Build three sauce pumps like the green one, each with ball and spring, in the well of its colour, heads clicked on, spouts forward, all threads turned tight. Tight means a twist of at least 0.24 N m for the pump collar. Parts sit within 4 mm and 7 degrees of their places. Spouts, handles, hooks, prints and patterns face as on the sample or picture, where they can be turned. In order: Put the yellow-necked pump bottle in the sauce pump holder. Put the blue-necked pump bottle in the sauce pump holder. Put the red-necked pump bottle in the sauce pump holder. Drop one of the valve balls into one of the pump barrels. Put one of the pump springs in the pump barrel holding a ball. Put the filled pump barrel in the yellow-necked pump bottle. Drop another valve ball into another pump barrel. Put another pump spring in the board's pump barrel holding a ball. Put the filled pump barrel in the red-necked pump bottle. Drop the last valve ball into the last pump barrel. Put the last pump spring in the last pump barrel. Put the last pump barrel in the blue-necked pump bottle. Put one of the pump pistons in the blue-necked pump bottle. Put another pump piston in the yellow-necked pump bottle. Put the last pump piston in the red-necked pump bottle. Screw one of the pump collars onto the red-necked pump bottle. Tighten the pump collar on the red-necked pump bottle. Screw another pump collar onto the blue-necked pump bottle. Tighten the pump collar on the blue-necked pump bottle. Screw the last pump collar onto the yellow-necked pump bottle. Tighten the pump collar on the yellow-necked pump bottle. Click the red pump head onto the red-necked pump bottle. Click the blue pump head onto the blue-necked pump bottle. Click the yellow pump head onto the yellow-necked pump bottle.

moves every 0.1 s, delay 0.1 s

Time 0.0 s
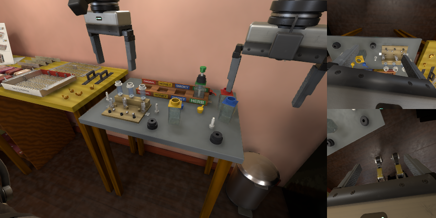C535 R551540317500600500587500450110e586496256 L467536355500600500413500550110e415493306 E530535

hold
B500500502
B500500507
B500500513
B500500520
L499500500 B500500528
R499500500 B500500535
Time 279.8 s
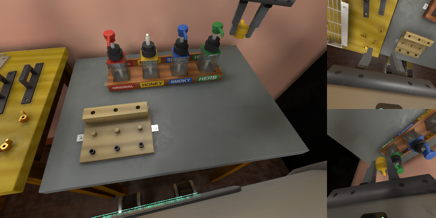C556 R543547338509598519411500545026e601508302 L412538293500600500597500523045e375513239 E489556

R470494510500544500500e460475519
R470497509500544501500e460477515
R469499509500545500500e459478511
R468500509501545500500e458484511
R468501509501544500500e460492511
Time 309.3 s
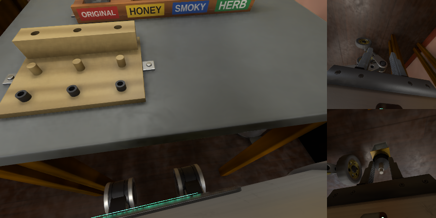C556 R604666251500600500598500520035e624544269 L370574218517598503480500598045e406522161 E489556

R500520500e500520500 L500521500e500521500
R500519500e500519500 L500520500e500520500
R500519500e500519500 L500519500e500520500
R500519500e500519500 L500519500e500519500
R500518500e501518499 L500518500e500519500
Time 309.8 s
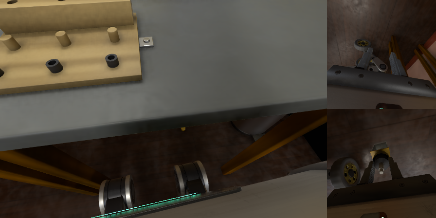C556 R604667251500600500598500520035e624543269 L370574218517598503480500598045e406521161 E489556

R500518500e501518499 L500519500e500520500
R501516500e502516498 L500517500e500520500
R500513500e502513497 L500514500e500518500
R500509500e502509498 L500510500e500513500
R500505499e500506500 L500507500e501507500
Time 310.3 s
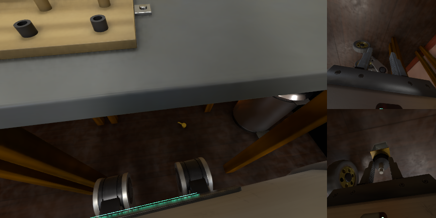C556 R604665251500600500598500520035e624542268 L370572218517598504480500598045e407521161 E489556

Re500502500
R500501500
hold
R500500500
hold
R499500501
R493503506500497500500
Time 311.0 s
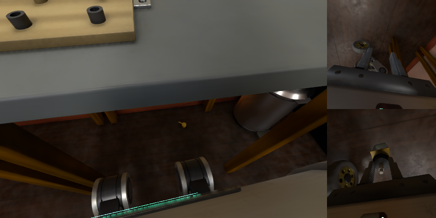C556 R604665251500600500598500520035e624542268 L370572218517598503480500598045e407522161 E489556

R485507511500493500500e496509506
R477511517500490500500e493515508
R473513520500488500500e491518510
R471514523500487500500e489520512
R472514522501488500500e488520512
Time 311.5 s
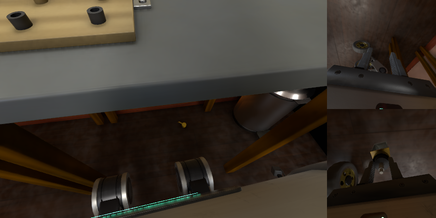C556 R594670259500600500594500535035e620550273 L370572218517598503480500598045e406522161 E489556

R475512520501489500500e489517510
R480509516500491500500e490514508
R486506511500494500500e493509506
R491504507500496501500
hold
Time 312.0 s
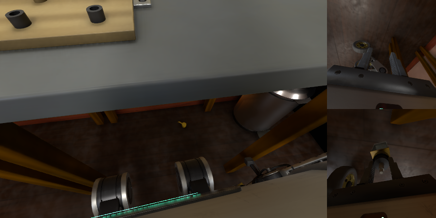C556 R583675267500600500587500550035e616556277 L370572218517598503480500598045e406521161 E489556

hold
hold
hold
Re502501495
Re505501488
Re506502484
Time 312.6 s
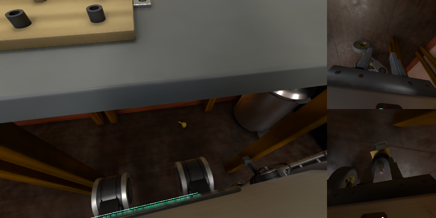C556 R582675267500600500586500551035e616557275 L370572218517598503480500598045e406521161 E489556

Re506502483
Re505503483
R500499500e505503483
Re504503484
Re503503484
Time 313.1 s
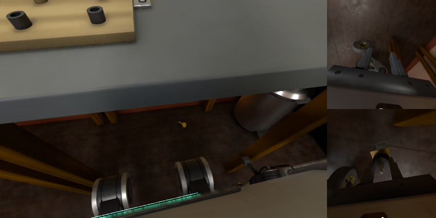C556 R582675267500600500586500551035e619558266 L370572218517598503480500598045e407522161 E489556

Re503503484
Re502504484
Re502504483
Re501504483
Re501504482
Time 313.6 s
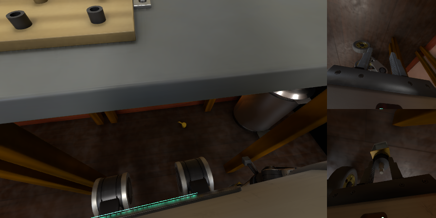C556 R582675267500600500586500551035e621560259 L370572218517598503480500598045e407522161 E489556

Re500505482
Re499505481
Re498506480
Re498506478
Re496507477
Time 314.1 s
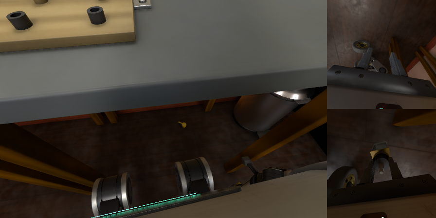C556 R582675267500600500586500551035e620563247 L370572218517598503480500598045e407522161 E489556

Re495507476
Re493509474
Re491510472
Re488510471
Re485511471
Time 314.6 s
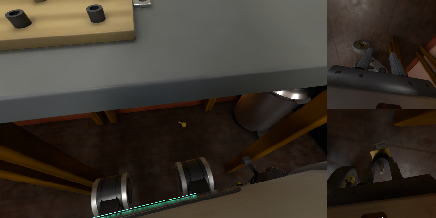C556 R582675267500600500586501551035e618566236 L370572218517598503480500598045e407522161 E489556

Re483512471
Re479514470
Re482511477
hold
hold
